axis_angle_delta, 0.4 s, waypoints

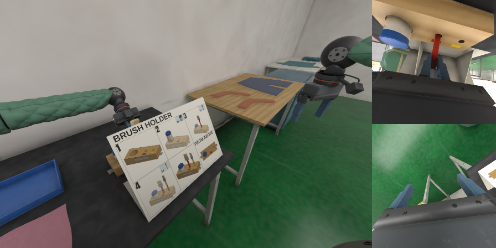R 457 -583 250, 0 0 -100, 0 100 0, 110. L 694 54 119, -65 -36 -67, 48 -87 0, 14. Base. Camera 146 -27 506, 81 -22 -55, -27 -96 0

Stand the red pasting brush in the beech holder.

right position: 0.0 0.0 0.0; rotation: -0.91 -0.42 0.07 0.1
left position: 0.1 0.0 -0.3; rotation: -0.13 -0.77 0.62 0.1; gripper: 0.0
base: 0.0 0.0 0.0
